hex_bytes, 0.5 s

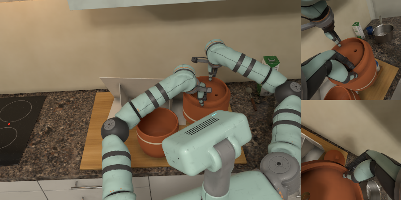R 204 778 1009, -9 99 -5, 34 8 94, 3, tips 14 30 105, 19 44 106, 3 46 102. L 149 780 858, 19 97 -12, -34 -5 -94, 3, tips 11 -31 104, 18 -46 105, 0 -47 105. Base. Camera 1127, -5 66 75, 100 7 0

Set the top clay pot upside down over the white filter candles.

71D8068D885276D4CAFFF800800800800800800800800800A8C7BF9678878624DCFFF8008008008008008007F980E7F3800800800
